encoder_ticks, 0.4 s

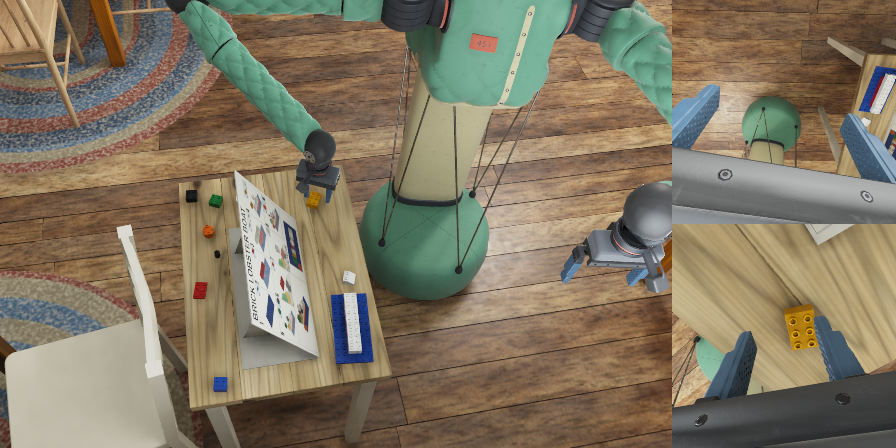R joints 79 93 -120 140 -124 64 70, 356 -444 71, 0 0 -100, -25 -97 0, 53. L joints 87 26 -63 88 86 -116 60, 835 76 525, 0 0 -100, 0 -100 0, 110. Torso joints 746. Base. Camera 1369 -428 1467, -55 2 -84, -3 100 5
2945,3107,680,3644,632,2779,2840,53,3035,2349,1335,3053,3023,734,2732,110,746,0,0,2048

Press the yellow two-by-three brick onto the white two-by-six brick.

2913,3128,662,3644,590,2749,2855,53,3035,2348,1334,3051,3022,734,2731,110,746,0,0,2048
